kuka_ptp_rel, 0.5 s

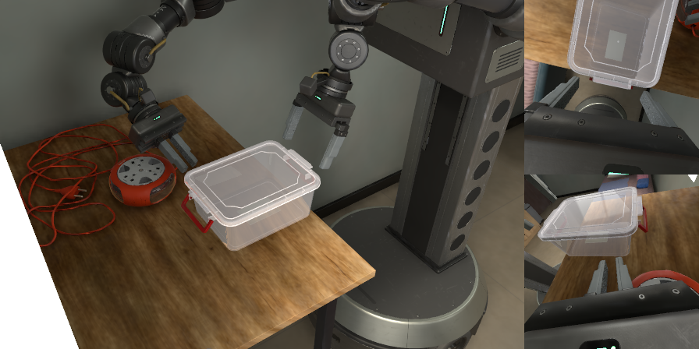R joints 80 21 -100 49 -50 59 -152, 619 -100 67, -23 83 -50, 96 26 0, 16. L joints 113 -7 -115 129 -71 -16 44, 419 37 109, 40 1 -92, 2 -100 0, 110. Torso joints 642. Camera 956 700 719, -43 -65 -62, -84 55 0

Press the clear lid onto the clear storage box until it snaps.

R: PTP_REL {A1 -0.01, A2 0.19, A3 0.21, A4 0.34, A5 -0.07, A6 -0.23, A7 0.01}
L: PTP_REL {A1 -2.22, A2 7.66, A3 -1.42, A4 -27.85, A5 6.46, A6 21.43, A7 -33.75}
L: GRIP(86.4)
